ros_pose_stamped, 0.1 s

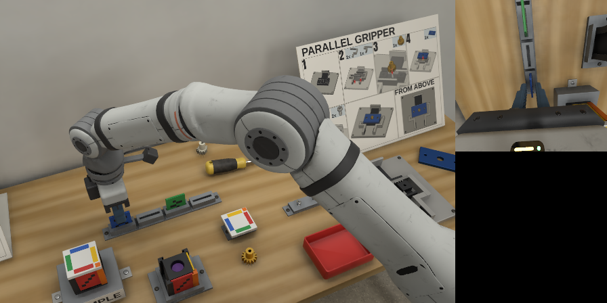R 484 507 856, -1 -1 -100, -98 -19 1, 18. Camera -118 400 1584, 70 -15 -69, -21 -98 0
pose: {position: {x: 0.4836, y: 0.5066, z: 0.8565}, orientation: {x: 0.773, y: -0.635, z: 0.000, w: 0.005}}
gripper: {position: 0.0177}

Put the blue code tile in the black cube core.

pose: {position: {x: 0.4837, y: 0.5066, z: 0.8562}, orientation: {x: 0.773, y: -0.635, z: -0.002, w: 0.001}}
gripper: {position: 0.0000}
